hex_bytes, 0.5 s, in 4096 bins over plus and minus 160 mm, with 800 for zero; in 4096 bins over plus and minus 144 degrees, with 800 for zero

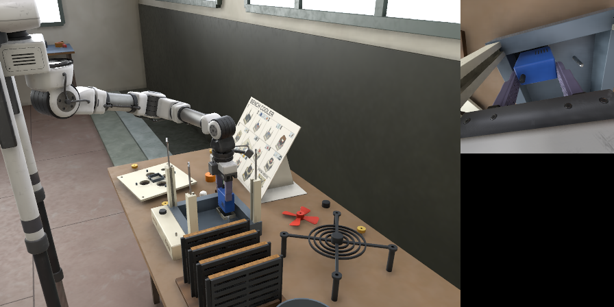R -33 636 1156, 0 100 0, 41 0 -91, 59. Base. Camera 725, -1 40 92, 100 2 0

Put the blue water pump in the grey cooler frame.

7CE7ED83B81A832800907800800800
